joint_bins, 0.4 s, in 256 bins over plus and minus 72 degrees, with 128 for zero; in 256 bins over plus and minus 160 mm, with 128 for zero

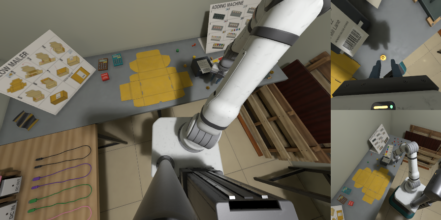R joints 27 24 127 0 30 1, 423 -184 82, -1 0 -100, -46 -89 0, 28. Torso joints 490. Base. Camera -21 150 695, 36 -1 -93, -1 -100 0

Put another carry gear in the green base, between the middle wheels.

126 135 132 127 116 132 65 128 128 128 128
